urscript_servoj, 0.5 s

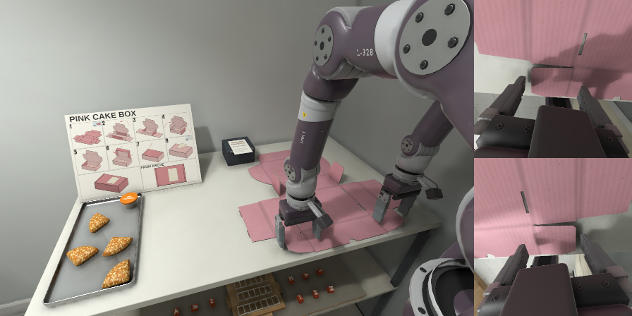R joints -2 45 45 77 14 17 -15, 410 -160 895, -8 7 -99, 7 -100 -7, 94. L joints -3 50 36 85 18 14 -18, 407 151 893, -7 -7 -99, -5 -100 8, 94. Torso joints 875. Base. Camera 33 424 1418, 82 -22 -53, -26 -96 -1
servoj([-0.0377, 0.7886, 0.7870, 1.3441, 0.2444, 0.3023, -0.2677]) # right
rq_move(0) # right
servoj([-0.0600, 0.8687, 0.6294, 1.4771, 0.3199, 0.2448, -0.3081]) # left
rq_move(0) # left
set_torso([0.875])
set_base([0.000, 0.000, 0.0000])

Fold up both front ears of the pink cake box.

servoj([-0.0678, 0.8206, 0.7898, 1.3195, 0.2660, 0.2880, -0.2596]) # right
servoj([-0.0919, 0.8981, 0.6349, 1.4487, 0.3468, 0.2342, -0.3042]) # left
set_base([0.000, 0.000, -0.0001])
